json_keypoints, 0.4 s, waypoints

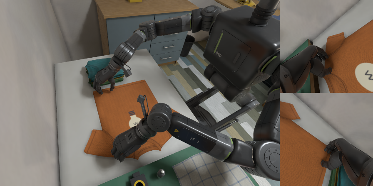R 649 -149 790, 0 0 -100, 100 -1 0, 36, tips 14 21 125, 21 72 126, 4 73 125, -12 73 122, -28 75 109. L 650 161 791, 0 0 -100, -100 0 0, 36, tips 15 -21 124, 21 -72 126, 4 -72 125, -12 -73 122, -28 -75 109. Base. Camera 714 350 1364, -30 -57 -77, -92 38 7
{"right": {"points": [648.8, -149.2, 910.5, 620.7, -148.7, 790.5, 676.8, -149.2, 790.5], "thumb": [14.4, 21.3, 124.6], "index": [20.9, 72.4, 125.5], "middle": [4.1, 72.6, 125.0], "ring": [-12.4, 73.1, 121.7], "little": [-27.5, 75.3, 109.0]}, "left": {"points": [649.6, 161.5, 911.0, 621.6, 161.3, 791.0, 677.6, 161.1, 791.0], "thumb": [14.6, -21.3, 124.4], "index": [21.0, -72.3, 125.5], "middle": [4.1, -72.4, 125.0], "ring": [-12.4, -73.0, 121.6], "little": [-27.6, -74.9, 109.0]}, "base": [0.0, 0.0, 0.000]}

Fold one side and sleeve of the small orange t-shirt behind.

{"right": {"points": [648.3, -148.4, 908.8, 620.0, -148.1, 788.9, 676.4, -148.5, 788.8], "thumb": [14.9, 21.7, 124.4], "index": [20.9, 72.1, 125.4], "middle": [4.1, 72.8, 125.1], "ring": [-12.4, 73.0, 121.7], "little": [-27.4, 75.1, 109.0]}, "left": {"points": [649.3, 162.3, 909.7, 621.2, 162.1, 789.7, 677.5, 161.9, 789.7], "thumb": [14.9, -21.9, 124.4], "index": [20.9, -72.0, 125.5], "middle": [4.1, -72.6, 125.1], "ring": [-12.4, -72.9, 121.7], "little": [-27.5, -75.3, 109.0]}, "base": [-0.1, -0.2, 0.000]}
